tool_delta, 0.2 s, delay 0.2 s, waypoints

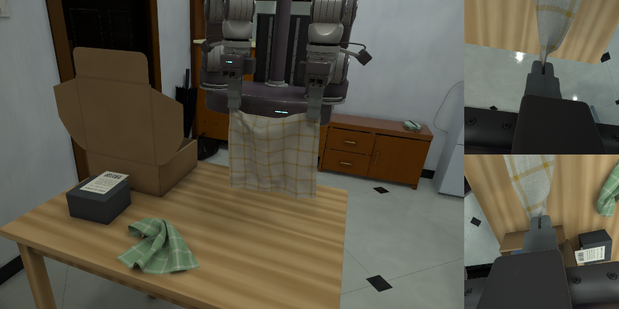R 13 202 781, 0 100 1, -35 0 -94, 1. L 199 200 708, 0 100 0, 37 0 93, 2. Base. Camera 510, 2 41 91, 100 -4 0

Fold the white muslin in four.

R497476518500500500499 L501525518500500500499 B500501500
